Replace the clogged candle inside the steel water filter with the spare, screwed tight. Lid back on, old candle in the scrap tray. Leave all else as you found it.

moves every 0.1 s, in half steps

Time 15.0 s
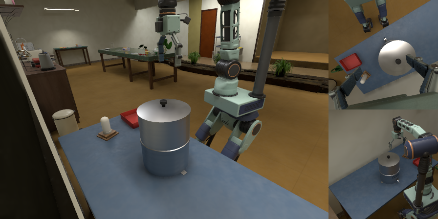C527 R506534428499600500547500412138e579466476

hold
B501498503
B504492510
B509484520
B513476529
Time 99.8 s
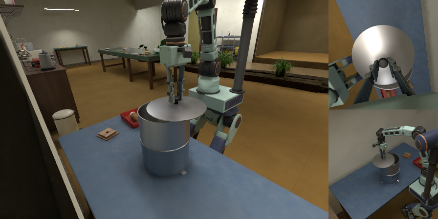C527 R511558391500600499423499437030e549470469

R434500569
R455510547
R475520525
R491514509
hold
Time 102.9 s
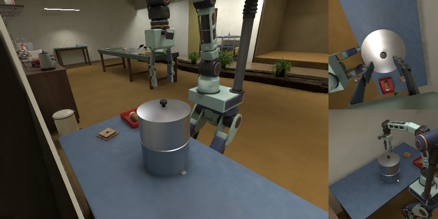C527 R499545404500600500423500437068e550469475

hold
hold
hold
hold
hold
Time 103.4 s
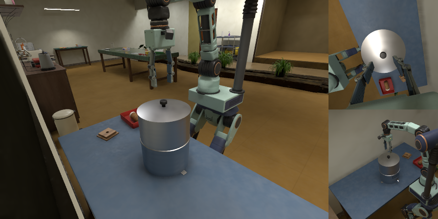C527 R499545404500600500423500437068e549469474

hold
hold
hold
hold
hold
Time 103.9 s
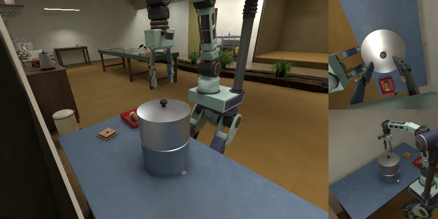C527 R499546404500600500423500437068e549469474

done
